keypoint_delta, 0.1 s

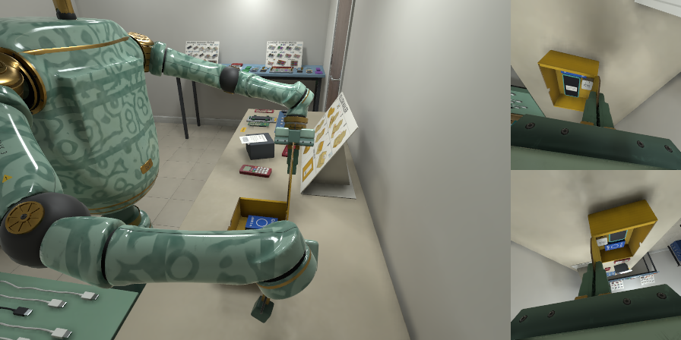R 53 402 375, 13 69 71, -98 0 18, 2. L 104 400 673, -8 89 -45, 99 0 -17, 2. Base. Camera 1416, 0 51 86, 100 1 0

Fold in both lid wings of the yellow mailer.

R498500500498500501507500500 L498500500498499501506499499 B500500500
